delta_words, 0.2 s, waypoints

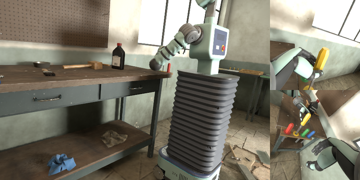R 479 13 1902, 0 100 0, -100 0 1, 30, tips 13 18 104, 18 60 106, 4 61 106. L 288 70 1769, 63 44 64, 69 5 -72, 20, tips 13 -22 104, 18 -54 105, 3 -54 105. Base. Camera 1085, 2 23 97, 100 -9 0

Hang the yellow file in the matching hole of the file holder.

R right 0 open 1t500499500i500500500m500500500 L right 3 down 23 away 7 tipnear 2 tipleft 1 close 15t501481494i500512496m500506498
